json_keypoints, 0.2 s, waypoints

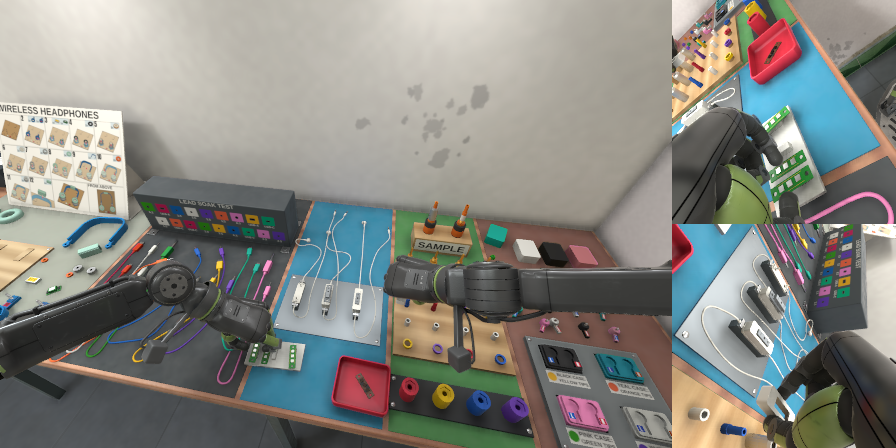R 460 -141 90, 48 -16 -86, 33 94 1, 6, tips 15 31 124, 16 60 125, 7 45 62, -10 43 56, -22 42 50. L 378 156 16, 1 -3 -100, 11 99 -3, 15, tips 17 -26 106, 17 -68 108, 6 -44 74, -10 -40 65, -22 -39 59. Base. Camera 119 -1 586, 74 -1 -67, -1 -100 0
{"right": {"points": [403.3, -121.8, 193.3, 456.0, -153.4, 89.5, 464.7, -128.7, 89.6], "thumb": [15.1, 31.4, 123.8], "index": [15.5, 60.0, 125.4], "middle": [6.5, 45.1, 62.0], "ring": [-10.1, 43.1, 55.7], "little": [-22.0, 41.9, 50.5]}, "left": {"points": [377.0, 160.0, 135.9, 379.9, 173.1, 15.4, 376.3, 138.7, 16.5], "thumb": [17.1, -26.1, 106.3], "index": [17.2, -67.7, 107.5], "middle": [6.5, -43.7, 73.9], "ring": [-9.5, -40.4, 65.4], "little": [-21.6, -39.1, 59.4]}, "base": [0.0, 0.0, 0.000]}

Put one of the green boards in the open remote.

{"right": {"points": [403.5, -122.2, 192.9, 457.4, -150.9, 89.1, 464.0, -132.0, 89.2], "thumb": [16.6, 39.4, 121.8], "index": [16.4, 52.4, 123.3], "middle": [6.5, 45.2, 62.6], "ring": [-10.2, 42.8, 55.7], "little": [-21.1, 40.5, 51.8]}, "left": {"points": [377.1, 158.0, 128.9, 379.7, 169.4, 8.4, 376.4, 138.3, 9.5], "thumb": [17.1, -28.2, 105.8], "index": [17.3, -64.7, 106.8], "middle": [6.5, -43.7, 73.0], "ring": [-9.5, -40.5, 65.5], "little": [-21.1, -39.1, 58.5]}, "base": [0.0, 0.3, 0.000]}
